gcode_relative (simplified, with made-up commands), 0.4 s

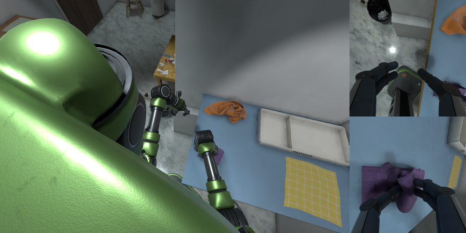R 404 53 46, 38 -50 -78, 47 -62 63, 21, tips 0 -19 144, 12 19 146, -12 19 146. L 418 335 152, 17 0 -98, 48 -87 8, 40, tips 0 29 146, 12 -28 146, -12 -28 146. Base. Head 44 62. Camera 79 47 942, 34 33 -88, 70 -72 0

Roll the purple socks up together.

T1 G91 G1 X0.8 Y-6.3 Z18.7 A12.9 B6.7 C-1.3 S24.5
T1 M100 (thumb) 0.0 -2.2 0.0
T1 M100 (index) 0.0 1.8 0.9
T1 M100 (middle) 0.0 2.1 1.0
T2 G91 G1 X0.0 Y0.0 Z0.0 A0.0 B0.0 C0.0 S39.4
